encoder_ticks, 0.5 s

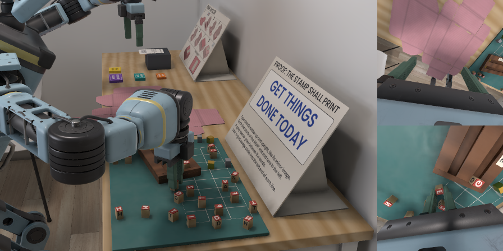R joints 121 76 -92 116 -93 87 95, 443 -397 35, 2 0 -100, 82 57 1, 17. L joints 136 26 -72 87 102 -115 65, 519 137 273, 0 0 -100, 0 -100 0, 110. Torso joints 331. Base. Camera 74 -1271 620, 38 83 -41, 91 -42 1
3420,2917,1003,3367,995,3033,3124,17,3596,2349,1233,3036,3210,743,2788,110,331,0,0,2048

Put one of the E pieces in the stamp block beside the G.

3502,2910,1007,3365,1051,3098,3044,14,3596,2349,1233,3035,3210,743,2788,110,331,0,0,2048
